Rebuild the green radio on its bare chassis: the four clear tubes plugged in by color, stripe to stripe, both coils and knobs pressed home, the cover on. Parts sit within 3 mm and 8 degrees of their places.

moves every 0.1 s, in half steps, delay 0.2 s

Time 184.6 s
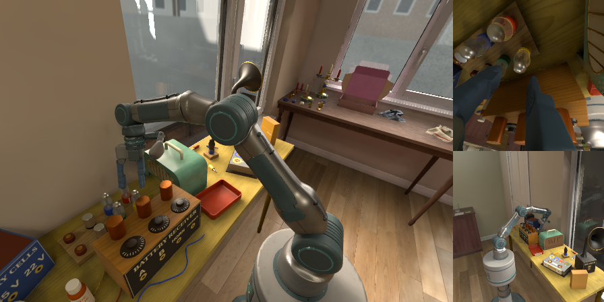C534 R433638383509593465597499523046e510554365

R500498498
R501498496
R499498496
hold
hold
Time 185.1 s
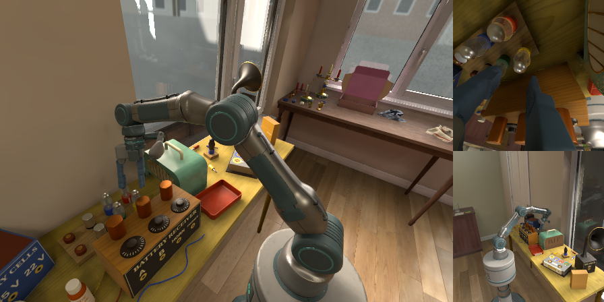C534 R433638383509593465597499523046e510554365

hold
R502522498500498502500
R502548500
R502566500501500502500
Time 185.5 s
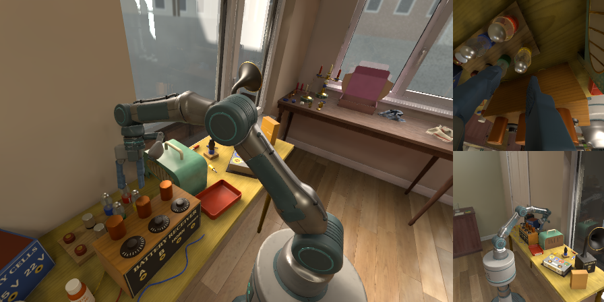C534 R433638383509593465597499523046e510554365

R502568500
R503558497
R502544499
R499522498
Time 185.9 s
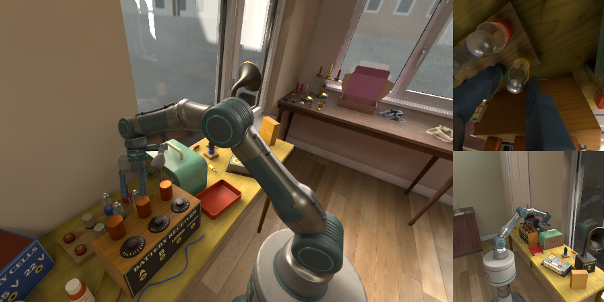C534 R433652383508593465597500523046e508557366

R497508497
hold
hold
R502496499500500500460
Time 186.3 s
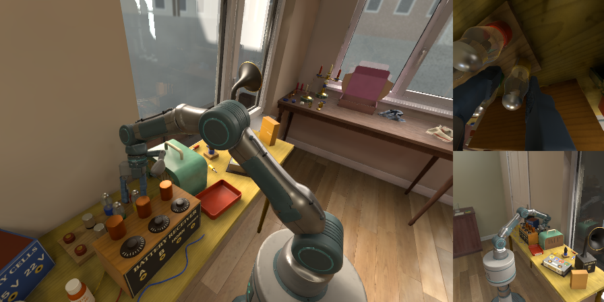C534 R432657383508594466597500523046e506559367

R502496499500500500460
R500498498500500500460
R500498498
R502498499500500500465
R502498499
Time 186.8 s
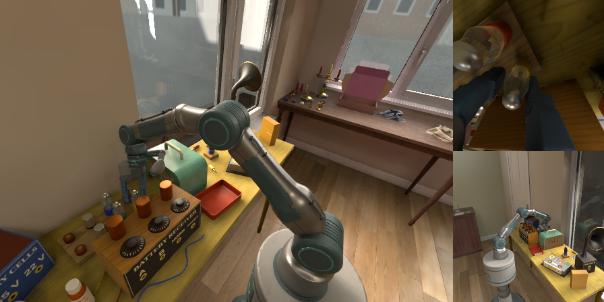C534 R432657383508593465597500523035e506559367

hold
hold
R502472499
R504444499500504500500
R514416503500518500500
